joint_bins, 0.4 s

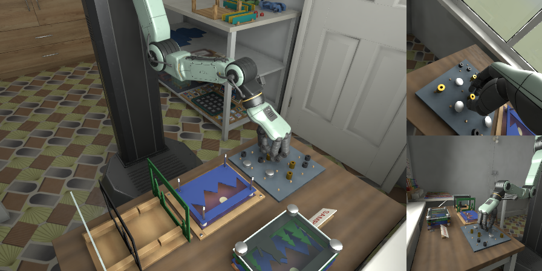R joints -12 13 90 0 -67 0, 658 139 756, 0 0 -100, 98 21 0, 20, tips 20 36 148, 31 75 150, 8 76 150, -13 49 80. Torso joints 614. Base. Camera 1057 -388 1304, -65 45 -61, 57 82 1

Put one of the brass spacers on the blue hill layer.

128 128 125 128 131 128 42 128 129 128 128 126 128 128 127 128 128 128 128 128 128 128 128
